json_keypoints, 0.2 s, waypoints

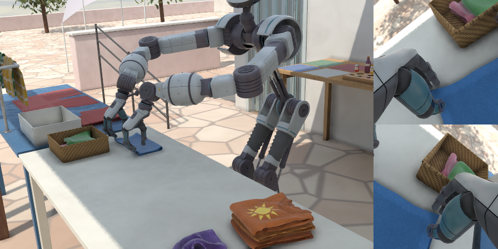R 847 -125 54, -17 0 -99, 99 4 -17, 34, tips 22 31 153, 30 86 154, 6 85 154. L 848 93 53, -17 0 -99, -99 1 17, 34, tips 22 -31 153, 29 -85 155, 6 -85 155. Base. Camera 1637 1887 747, -48 -82 -30, -85 52 -5
{"right": {"points": [867.3, -125.0, 172.4, 820.4, -126.2, 58.6, 874.0, -124.2, 49.5], "thumb": [21.7, 30.6, 152.9], "index": [29.6, 85.6, 154.2], "middle": [5.8, 85.2, 154.0]}, "left": {"points": [868.9, 92.9, 171.0, 821.7, 93.5, 57.4, 874.8, 93.1, 48.1], "thumb": [21.7, -31.0, 152.9], "index": [29.5, -85.2, 154.8], "middle": [5.6, -85.4, 154.7]}, "base": [0.0, 0.0, 0.000]}

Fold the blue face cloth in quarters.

{"right": {"points": [855.0, -123.7, 190.4, 816.3, -127.2, 73.6, 870.3, -121.1, 68.3], "thumb": [21.5, 30.5, 152.7], "index": [29.7, 85.9, 154.0], "middle": [5.8, 85.1, 154.1]}, "left": {"points": [843.0, 106.2, 194.2, 808.8, 105.5, 76.1, 862.5, 105.0, 72.8], "thumb": [21.6, -31.1, 153.0], "middle": [5.5, -85.4, 154.8]}}
